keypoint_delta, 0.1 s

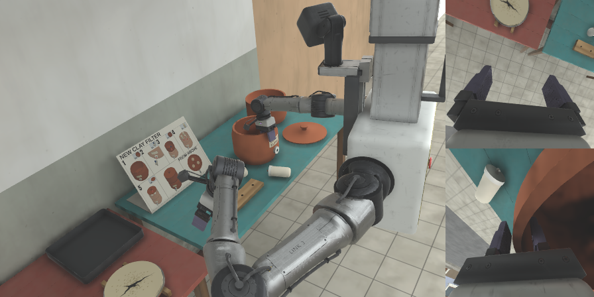R 95 938 1619, 14 97 -18, -59 23 78, 37. L -136 689 819, -41 88 22, 47 -1 88, 94. Base. Camera 1086, -7 51 86, 99 14 0

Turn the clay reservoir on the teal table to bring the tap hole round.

R500503499479508528521492473 L500500500 B500500500
